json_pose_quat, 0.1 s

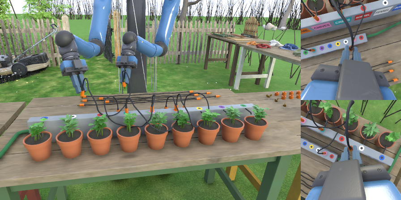R 671 -326 208, 50 25 -83, 56 -83 8, 14. L 528 -140 189, 53 -19 -82, -42 -90 -7, 14. Base. Camera 1506 -200 518, -90 18 -40, 18 98 2
{"right": {"position": [0.671, -0.326, 0.208], "rotation": [0.048, -0.911, -0.289, -0.289], "gripper": 0.014}, "left": {"position": [0.528, -0.140, 0.189], "rotation": [0.032, 0.930, -0.216, 0.295], "gripper": 0.014}, "base": [0.000, 0.000, 0.000]}

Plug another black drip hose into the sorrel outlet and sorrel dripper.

{"right": {"position": [0.676, -0.291, 0.198], "rotation": [0.070, -0.909, -0.264, -0.316], "gripper": 0.000}, "left": {"position": [0.528, -0.187, 0.167], "rotation": [0.050, 0.924, -0.192, 0.326], "gripper": 0.000}}
